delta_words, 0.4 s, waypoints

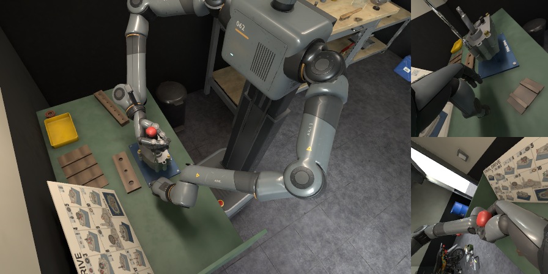R -59 666 444, 95 1 -31, -29 34 -89, 0, tips 19 50 119, 24 58 126, 6 45 122, -14 64 121. L -59 928 365, 0 100 0, 79 0 -62, 58, tips 16 -9 124, 27 -84 125, 6 -84 125, -13 -40 67. Base. Camera 1807, 8 82 57, 99 -10 0

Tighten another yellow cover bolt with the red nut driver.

R left 6 up 1 near 12 tipaway 2 cw 20 tipright 1t500504498i499485495m500501500r500498500 L right 1 up 1 away 2 tipaway 0 close 1t500500500i501500500m500500500r500500500 B500500500
